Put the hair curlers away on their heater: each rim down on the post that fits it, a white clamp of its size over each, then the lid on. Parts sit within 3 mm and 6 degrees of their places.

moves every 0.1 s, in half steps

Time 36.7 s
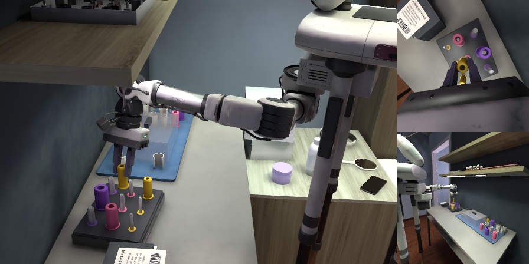C528 R454652472489596473407500537023e548603465

R539512401500466500500
R528518430500478498500
R514514465498490498500
R506506487498496500500
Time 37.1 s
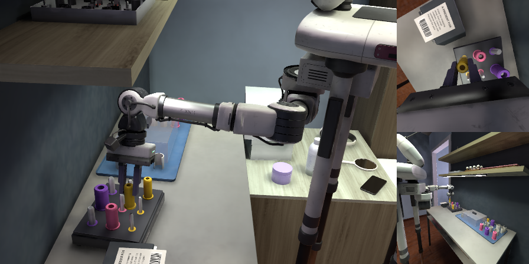C528 R460655456495596472402500520023e553604462

hold
hold
hold
R498512500498500500500
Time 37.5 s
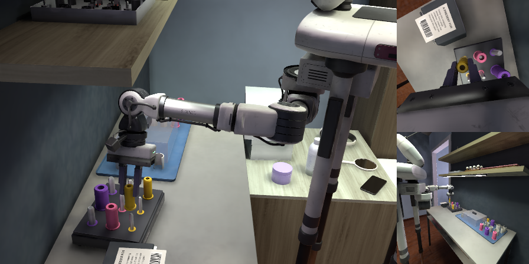C528 R460655456494596471402500520023e553604462

R498524500496500501500
R500536500
R500538500
R502546500
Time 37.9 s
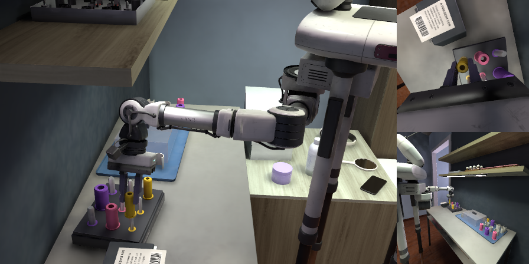C528 R460661456494595470402500520023e553606461

R500554500
R500558498
R500548498500500500510
R500532498498500500508
